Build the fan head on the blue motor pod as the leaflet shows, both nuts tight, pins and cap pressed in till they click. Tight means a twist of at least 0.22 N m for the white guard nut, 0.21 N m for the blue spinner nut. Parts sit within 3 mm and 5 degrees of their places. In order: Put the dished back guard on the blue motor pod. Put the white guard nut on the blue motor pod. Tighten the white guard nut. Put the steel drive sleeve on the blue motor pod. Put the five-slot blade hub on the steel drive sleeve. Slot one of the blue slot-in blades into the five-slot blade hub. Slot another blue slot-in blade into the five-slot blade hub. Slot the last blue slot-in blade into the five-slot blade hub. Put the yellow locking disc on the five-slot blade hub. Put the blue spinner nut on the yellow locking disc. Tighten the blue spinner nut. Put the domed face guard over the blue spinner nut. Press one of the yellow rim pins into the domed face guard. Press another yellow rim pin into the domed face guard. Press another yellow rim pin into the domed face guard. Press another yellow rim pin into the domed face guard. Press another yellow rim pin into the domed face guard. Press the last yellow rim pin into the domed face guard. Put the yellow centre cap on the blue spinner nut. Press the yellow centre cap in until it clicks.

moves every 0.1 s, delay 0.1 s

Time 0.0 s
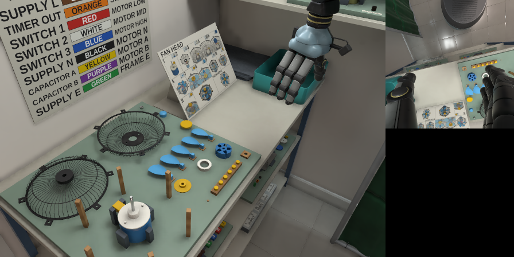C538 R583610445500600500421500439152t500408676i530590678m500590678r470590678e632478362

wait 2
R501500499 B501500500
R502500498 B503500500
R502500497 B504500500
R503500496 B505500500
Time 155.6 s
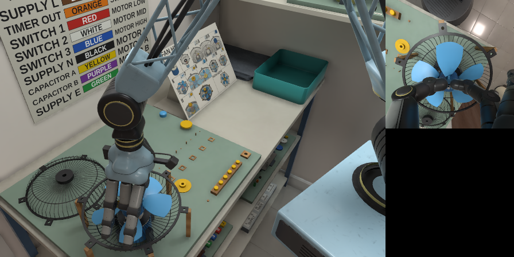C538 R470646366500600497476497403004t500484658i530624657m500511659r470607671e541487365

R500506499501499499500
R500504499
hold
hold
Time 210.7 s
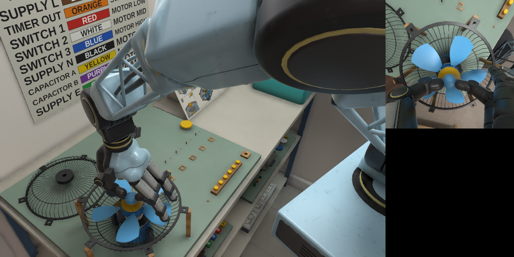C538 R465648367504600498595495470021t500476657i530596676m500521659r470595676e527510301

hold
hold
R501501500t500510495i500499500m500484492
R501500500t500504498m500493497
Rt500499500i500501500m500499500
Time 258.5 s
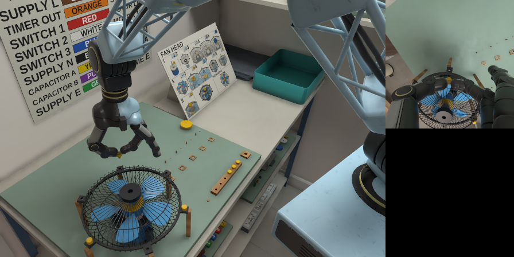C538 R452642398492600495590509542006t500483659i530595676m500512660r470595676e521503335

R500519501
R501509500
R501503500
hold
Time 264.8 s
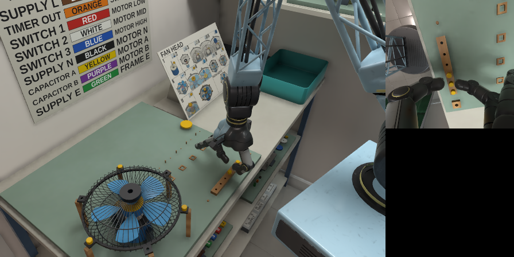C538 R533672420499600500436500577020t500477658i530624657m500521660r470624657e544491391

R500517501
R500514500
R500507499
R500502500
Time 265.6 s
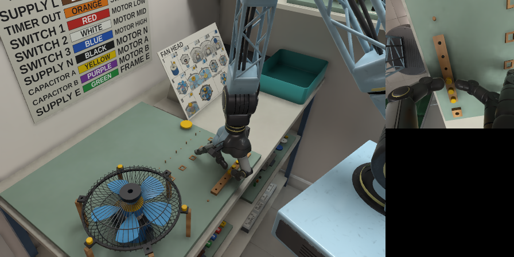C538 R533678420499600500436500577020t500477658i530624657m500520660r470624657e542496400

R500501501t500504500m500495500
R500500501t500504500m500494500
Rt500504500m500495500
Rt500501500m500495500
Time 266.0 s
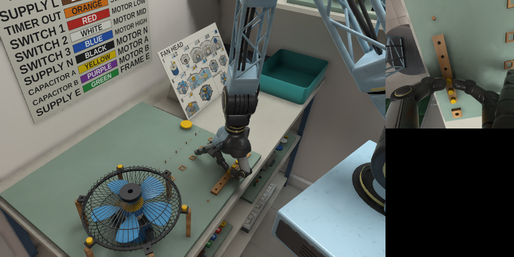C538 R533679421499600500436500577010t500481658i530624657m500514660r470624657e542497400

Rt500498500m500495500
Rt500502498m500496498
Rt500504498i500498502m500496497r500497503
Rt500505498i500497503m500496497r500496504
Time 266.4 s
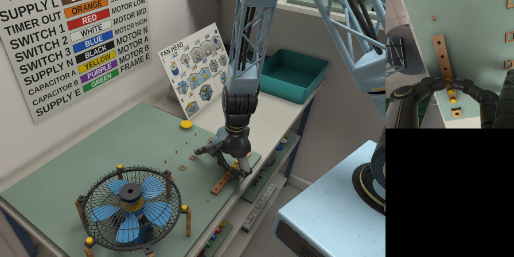C538 R533679421499600500436500577006t500481658i530624657m500511660r470624657e542496400

Rt500505498i500497503r500495505
Ri500497503m500494497r500494505
R500499500t500505498i500497503m500493497r500497502
R500494500t500506497i500497502m500492496r500499501
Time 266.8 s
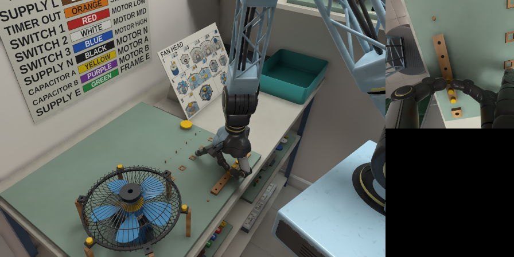C538 R533679421499600500436500577006t500482658i530620661m500511660r470618663e542496400

R500487500i500497502r500497502
R500478499t500507497m500490495r500496503
R500471500
R498460497500499500500t500508496i500503498m500489494r500496502e517474457
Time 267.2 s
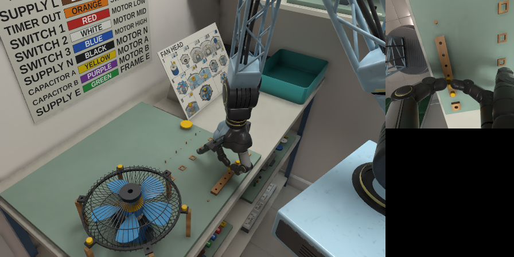C538 R533672421499600500436500577006t500482659i530612667m500511661r470615665e544492394

R495452493500497500500t500508495m500488493r500496503e530469455
R488450481500492499500t500509495i500502498m500487493r500495503e539470458
R480455470499486498500m500486492r500495503e538475462
R472464461499482498500e528482465
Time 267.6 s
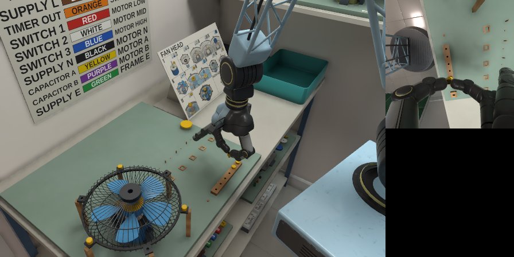C538 R530652415499600500430499571006t500483659i530614666m500512661r470609669e556480377

R468472455499479498500t500510494i500495503m500485491r500496502
R466480451499478498500i500493505m500484490r500496502
R465484450499477498500t500511493i500492505r500496502
R464486449498477498500
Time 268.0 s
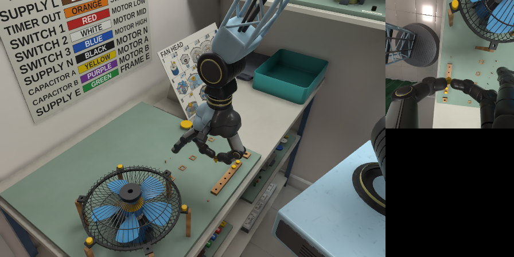C538 R517641395502600499412502547005t500483659i530609669m500511661r470604671e566474363

R464486449498477499500t500512493i500496502m500482489r500497502
R465487449499477499500t500512492i500495502r500497502
R465487449499477499500t500513492i500495503m500481488r500497502
R465487449499477498500i500495503m500480487r500497502
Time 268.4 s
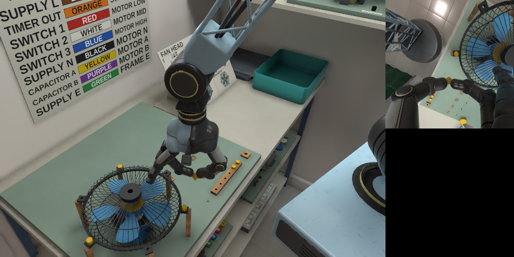C538 R502635374505600500401505514005t500483659i530602673m500512661r470601673e566474356

R465488449499477498500i500496502r500497502
R465493449499477499500t500514491i500496502m500479486r500496501
R465499450499477499500e477509484
R468509455499480499500
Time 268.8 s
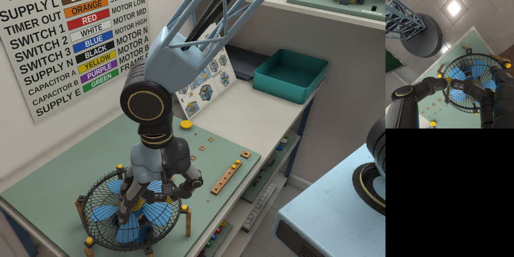C538 R488631352507600501402507480005t500483659i530597675m500512661r470596676e561476350

R474520462500483499500i500498501r500499501
R484530476500489500500
R492533488499495501500
R498528496499498501500
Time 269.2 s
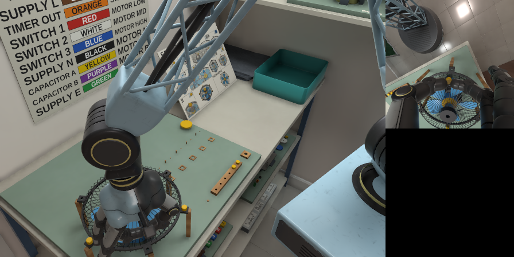C538 R478640338509600504409510459005t500483659i530596676m500512661r470595676e547482344

R500520500
R501511501
hold
hold
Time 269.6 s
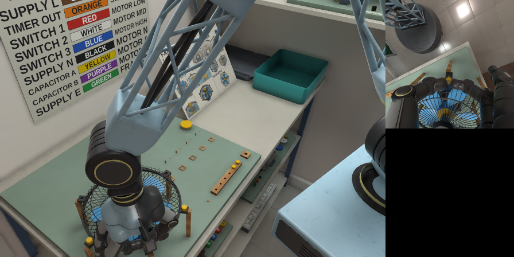C538 R478648337508600503410509458005t500483659i530595676m500512661r470595676e540486343

hold
R500503500
R501507500
R501508501
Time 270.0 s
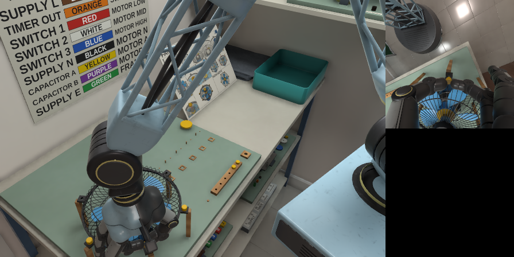C538 R478648337508600503409508458005t500483659i530595676m500512661r470595676e540486343

R500506501
R500504500
hold
hold
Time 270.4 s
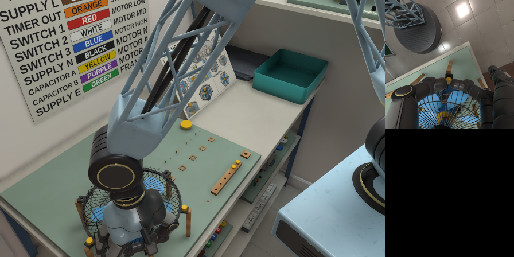C538 R478650337508600503409508458006t500483659i530595676m500512661r470595676e538487343

hold
R500504501
R500506501
R500508500
R500508500
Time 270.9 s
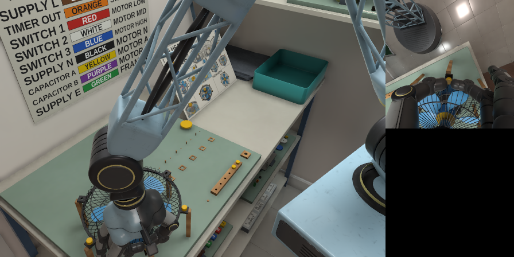C538 R478651337508600503409508458006t500483659i530595676m500512660r470595676e538488343

R500506501
hold
hold
Rt500507496m500489495
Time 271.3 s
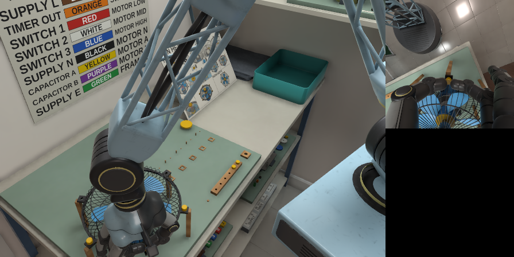C538 R478652337508600503409508458006t500482659i530595676m500511660r470595676e537488343

Rt500501500m500499500
Rt500499500m500501500
hold
Rt500498500m500502500
R500503500t500498501
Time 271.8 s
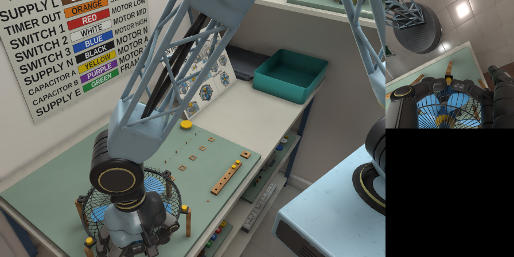C538 R478652337508600503409508458007t500481658i530595676m500512659r470595676e537488343

Rt500494501i500502499m500506501r500502499
Rt500492501i500515492m500510501r500516492
Ri500520488m500507500r500519489
Rt500498500i500520487r500516490
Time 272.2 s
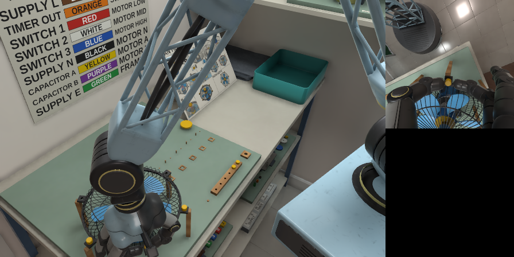C538 R478653337508600503409508458021t500476658i530604672m500519660r470604672e537489342

Rt500502500i500514489r500512491
Ri500510492r500512491
Rt500503500i500506495
Rr500505495
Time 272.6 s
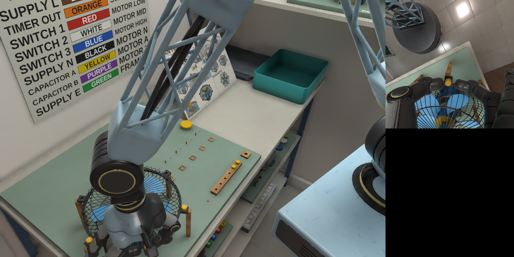C538 R478653337508600503409508458022t500476658i530622659m500521660r470621660e537489343

R500496500i500502499
R500489500
R501479501
R502471502m500499500
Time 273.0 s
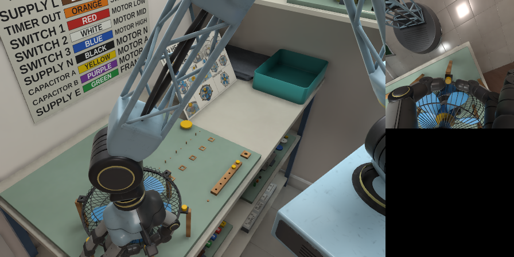C538 R478650337508600503409508458020t500477658i530624658m500521660r470624657e538488343

R506466508500503500500i500502498r500501500
R512464518500506500500
R521468531500510500500
R529477541500514501500
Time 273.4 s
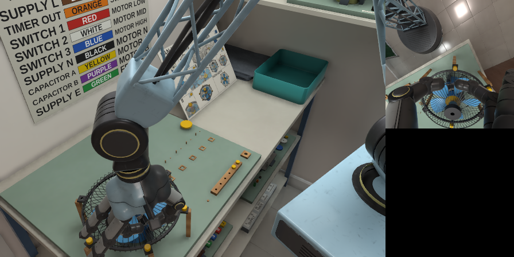C538 R481635342507600503407508464020t500477658i530623659m500520660r470626656e550481346

R533488548500517501500
R534496550500517501500
R535501551500517501500
R535504550500517501500
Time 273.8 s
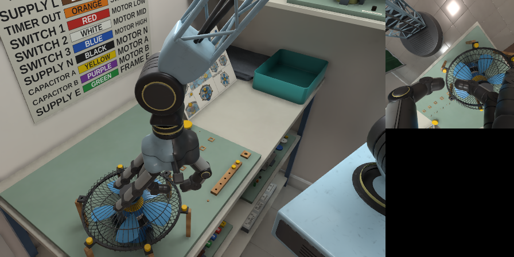C538 R495631363505600500401505487020t500477658i530623659m500520660r470625657e564474352

R535505550500517500500e514496510
R535505551500517500500e512497509
R534504551501517501500
R535504551501517501500
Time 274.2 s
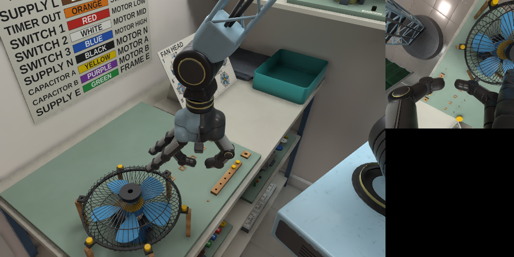C538 R510633384504600498401504513020t500477658i530623659m500520660r470625657e571472358

R535505550501517501500
R534506550501517501500
R535510550502517501500
R534515549502516501500
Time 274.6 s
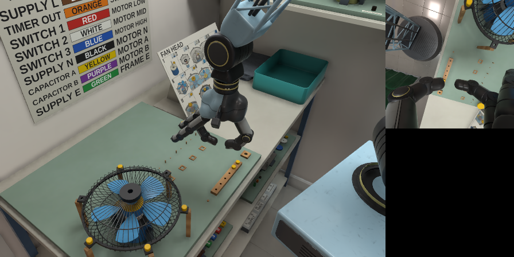C538 R524635406501600498407501537020t500477658i530623659m500520660r470625657e574472364

R530524544501515500500
R525533537501513500500
R517543527502509500500
R509549514502504500500
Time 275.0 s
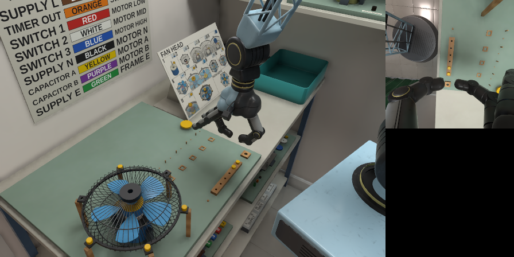C538 R536647424499600499417500556019t500477658i530623659m500520660r470625657e568476376

R503549505501501500500
R500544501
R500534499
R500524499
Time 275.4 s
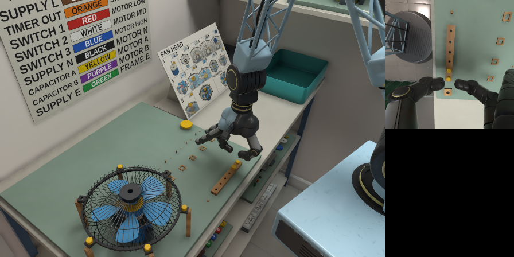C538 R537666426500600499418500558019t500477658i530623659m500520660r470625657e555486393

R499514499
R499506499
hold
hold
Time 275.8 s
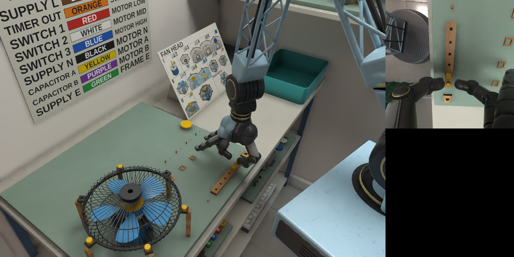C538 R537672426500600500418500558019t500477658i530623659m500520660r470625657e551491400

R500507500
R500514500
R500517500
R500513500
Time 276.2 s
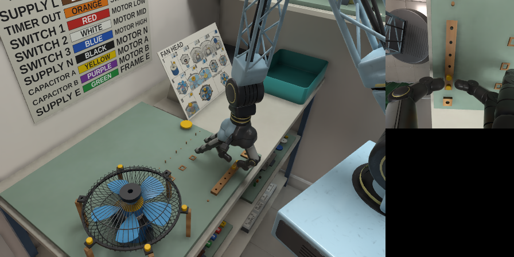C538 R537676426500600500418500558019t500477658i530623659m500520660r470625657e549495405

R500507499
R500502500
hold
hold
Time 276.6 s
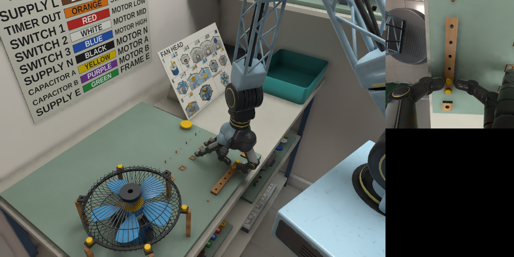C538 R537678426500600500418500558019t500477658i530623659m500520660r470625657e549496407

R500501500t500502499i500502498m500499500
Rt500505499m500495500
Rt500505500
Rt500504500m500495500
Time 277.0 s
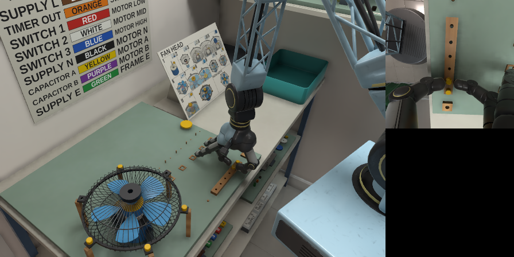C538 R537678426499600500418500558014t500480658i530622659m500518660r470625657e549496407

Rt500503500m500495500
Rt500503500m500495500
Rt500504500m500495500
Rt500500499m500499499
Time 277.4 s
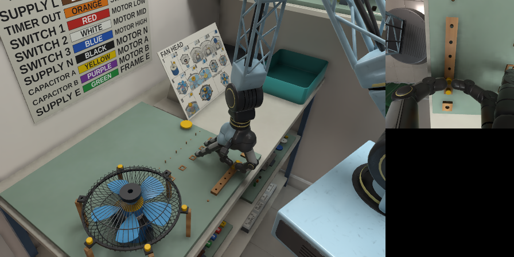C538 R537678426499600500418500558007t500483658i530622659m500513660r470625657e549496407

Rt500504496i500500499m500492495r500498502
Rt500509493i500497502m500485490r500494505
Rt500513492i500494505m500480487r500491508
Ri500494505r500492506
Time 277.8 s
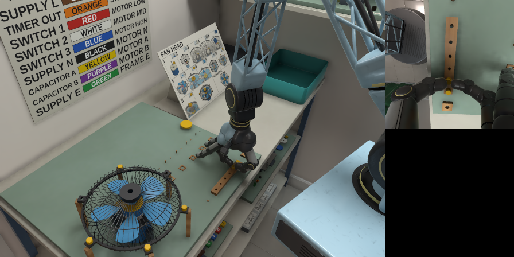C538 R537678426499600500418500558006t500483658i530616664m500512660r470621660e549496407

R500499500i500495503r500492506
R500494500i500496503r500492506
R500487500t500514492i500496502r500492505
R500478500i500494503r500492505
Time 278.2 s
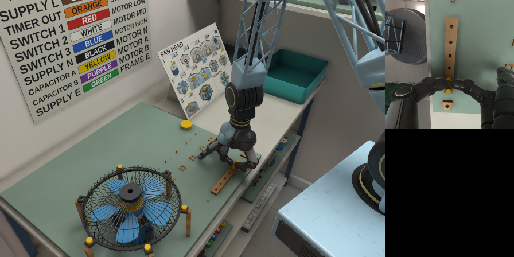C538 R537677426499600500418500558006t500483658i530610669m500512660r470611668e549495406

R497471498500501500500
R489463495500503500500i500493504r500494503
R479457489499506499500i500492504r500495503e514475454
R468460484499509499500r500495502e514479460
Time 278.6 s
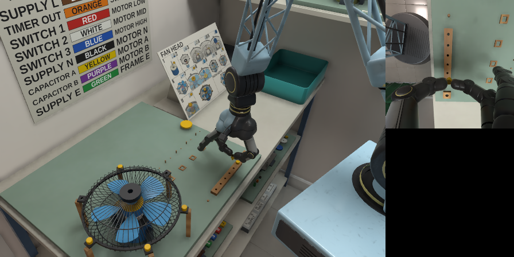C538 R534663424499600500420499560006t500483659i530602673m500512660r470602673e554487394

R461467481499511499500r500496502e511485471
R455474478499512499500i500496501e504492478
R451479476499513499500i500497501r500496502e495496479
R449482474499515499500e488500479
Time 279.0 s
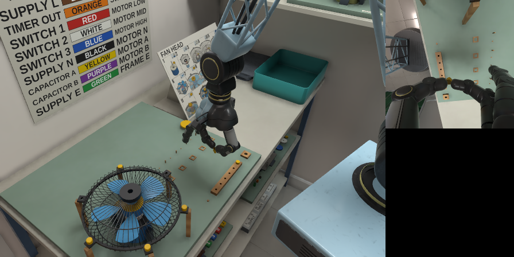C538 R517650416500600499431501573006t500483659i530595676m500512660r470598675e559480380

R447484473498515499500e484503479
R446485473498515499500e483505481
R446486473498515500500e482506482
R446486473499515500500e482506483
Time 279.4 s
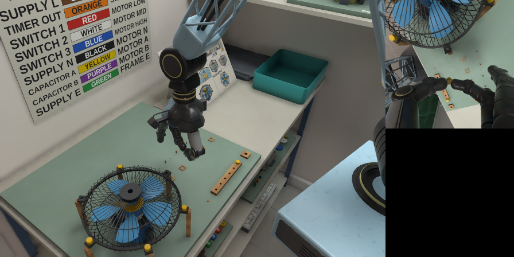C538 R495642404502600497450504586006t500483659i530595676m500512660r470595676e553481370

R447486474499515500500e481507484
R446485474498515500500
R447485473498515500500
R446485473498515500500
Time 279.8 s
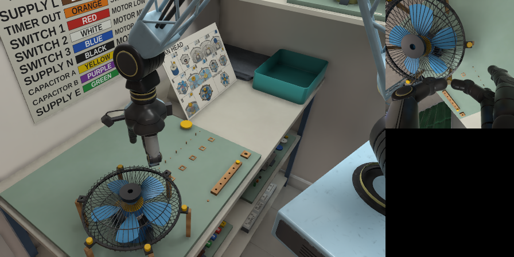C538 R472636392502600494470506595006t500483659i530595676m500512660r470595676e544484363

R446486473499515501500
R446490473499515501500
R447495473498515501500
R451505476498514501500
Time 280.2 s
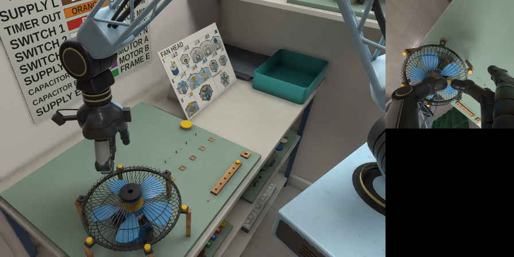C538 R446631378500600492496508600006t500483659i530595676m500512660r470595676e532491355

R458516480499512501500
R471527485499508501500
R485533492499504501500
R495530498500502501500
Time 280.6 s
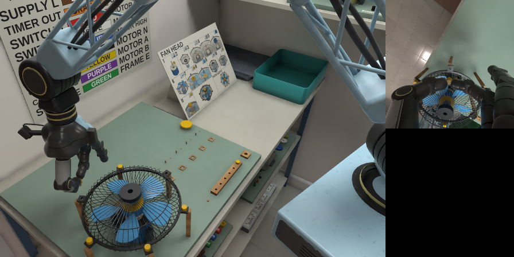C538 R433639371500600491508509599006t500483659i530595676m500512660r470595676e523499352

R499522501
R501512500
R501505501
R501501501
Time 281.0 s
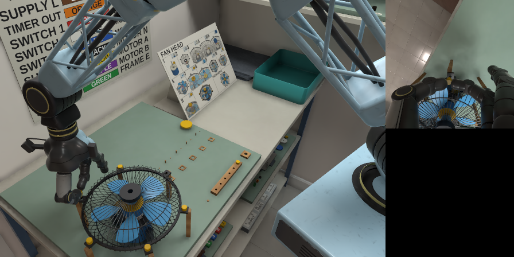C538 R432647371499600491509509599006t500483659i530595676m500512660r470595676e517504352

hold
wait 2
R501501501
R501504501
R500507501
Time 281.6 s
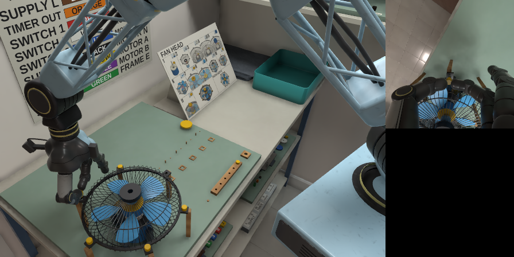C538 R433647372499600491509509599006t500483659i530595676m500512660r470595676e517504352

R500507500
R500506500t500514491m500480489
R501504500
hold
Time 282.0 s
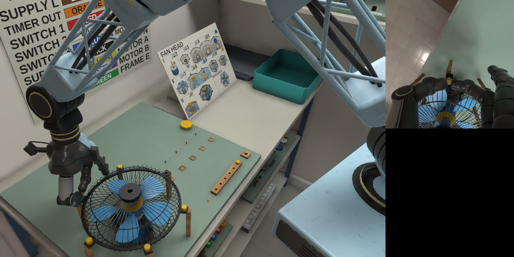C538 R432650372499600491509509599006t500483659i530595676m500512660r470595676e516505352

hold
R501504500
R501506500
R501508500
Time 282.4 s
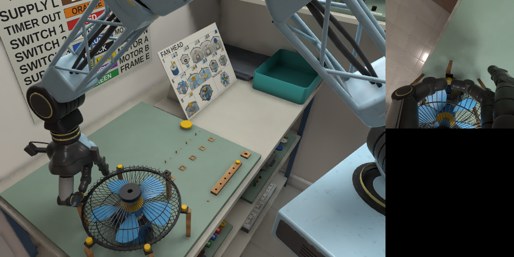C538 R432650372499600491509509599006t500483658i530595676m500512660r470595676e516505352

R501509500
hold
R501505500
hold
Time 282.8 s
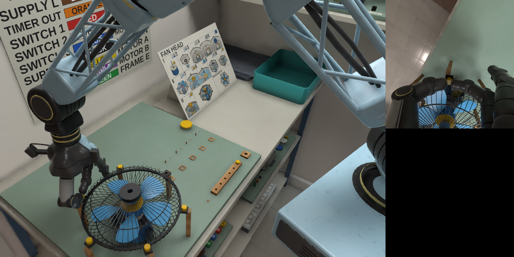C538 R432651372499600491509509599006t500483658i530595676m500512660r470595676e516506353

hold
Rt500507496m500489495
Rt500500499m500499500
Rt500499500m500501500
hold
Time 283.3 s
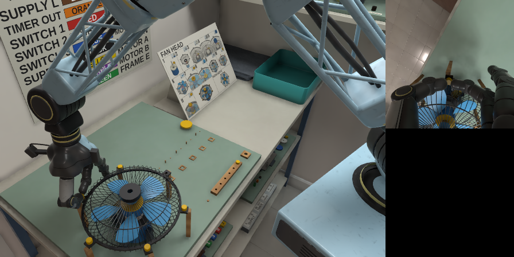C538 R432651372499600491509509599006t500482658i530595676m500512659r470595676e515506353

Rt500499501m500502501
Rt500498501m500502501
Rt500494501i500502499m500506501r500502499
Rt500492501i500514492m500509500r500515491
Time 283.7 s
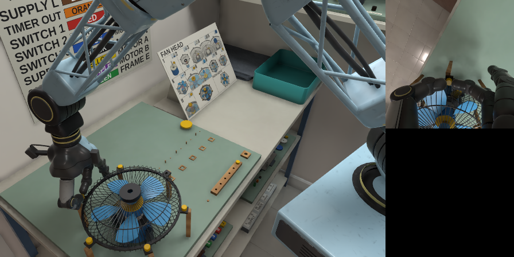C538 R432652372499600491509509599012t500480658i530595676m500515660r470595676e515507353

Ri500520489m500506500r500517491
Rt500498500i500518490r500516490
Rt500501500i500513492r500515489
R500500500499500500500t500502500i500511492r500506495
